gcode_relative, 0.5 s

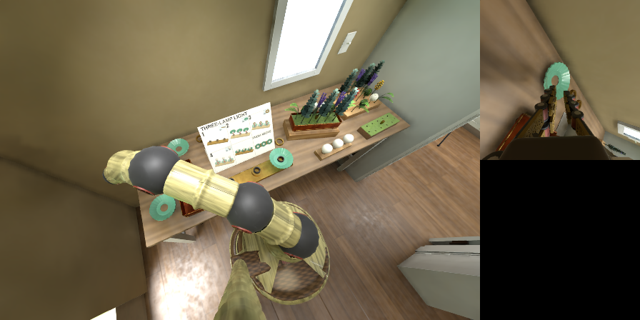R 577 508 118, 66 -39 -64, 56 -32 77, 15. Base. Camera 40 187 890, 46 -11 -88, -21 -98 1

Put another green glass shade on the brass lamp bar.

G91 G1 X6.4 Y-1.3 Z-54.8
